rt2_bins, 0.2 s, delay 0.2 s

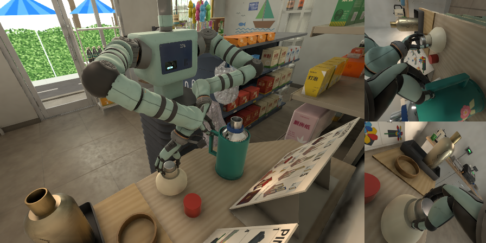R 369 -285 91, 0 0 -100, -22 -98 0, 44, tips 12 9 104, 19 65 105, 3 66 105. L 378 -74 159, 69 15 -71, -22 98 0, 12, tips 12 -25 104, 18 -49 105, 4 -50 105. Base. Camera 746 -506 559, -68 52 -53, 63 78 -4

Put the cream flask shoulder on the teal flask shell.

0 132 137 164 128 128 182 165 128 130 126 128 126 127 128 128 128 128 128 128 128 128 128 255 128 128 127 128 128 128 128 128 128 128 128 128
